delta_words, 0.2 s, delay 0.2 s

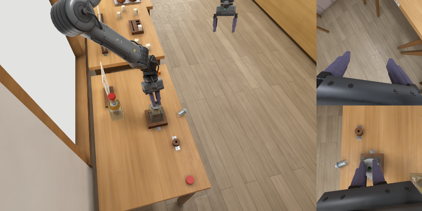R -1 776 530, 19 89 -42, -91 0 -41, 19. L 383 648 951, 7 89 -45, -86 28 43, 94. Base. Camera 944, 1 83 55, 100 -1 0

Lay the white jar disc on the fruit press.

R down 13 tipaway 0 close 19 B500500500
